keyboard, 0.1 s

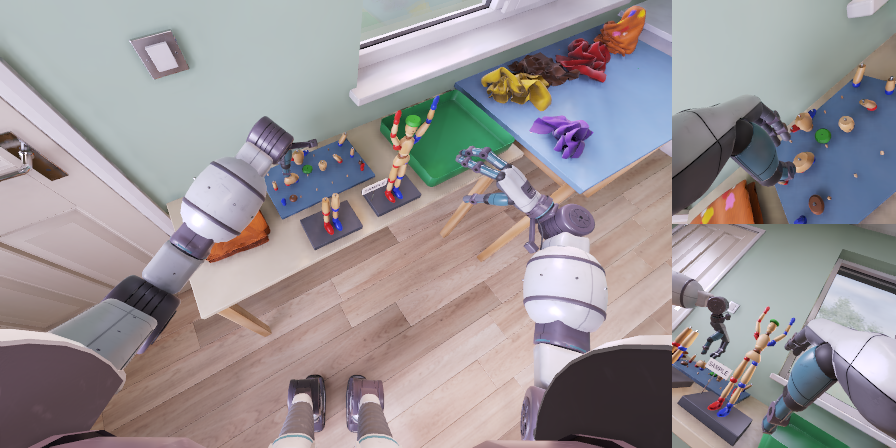R 357 607 466, -66 50 56, -38 -87 33, 119, tips 21 -14 152, 30 130 154, 6 130 154. L -165 690 586, 0 100 0, 29 0 -96, 39, tips 21 -28 153, 34 -87 155, 9 -88 154. Base. Camera 1505, 0 88 47, 100 0 0

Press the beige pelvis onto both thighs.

L> d3 f5 s2
